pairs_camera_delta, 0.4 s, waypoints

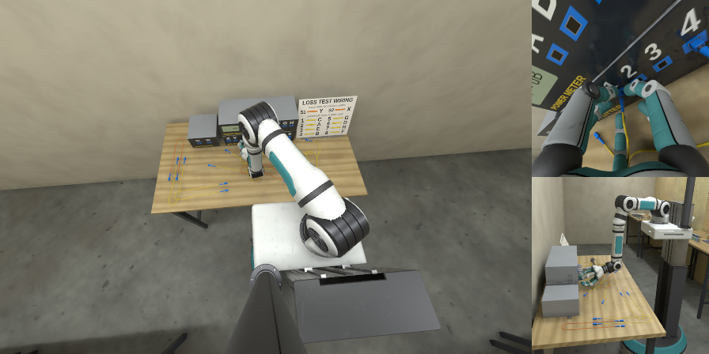R -116 -210 1077, -26 -71 65, -10 69 72, 47, tips 0 -18 146, 21 -7 147, 23 31 147, -22 31 147, -21 -7 147. Base. Camera 950, 0 -41 -91

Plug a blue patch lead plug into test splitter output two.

position x=+8 y=+25 z=-41 grip=+1 thumb thumb_x=+0 thumb_y=+0 thumb_z=+0 index index_x=+0 index_y=+0 index_z=-1 middle middle_x=+0 middle_y=+0 middle_z=+0 ring ring_x=-1 ring_y=+1 ring_z=+0 little little_x=+0 little_y=+0 little_z=+0 | base forward=+0 left=+0 turn_left=+0.0
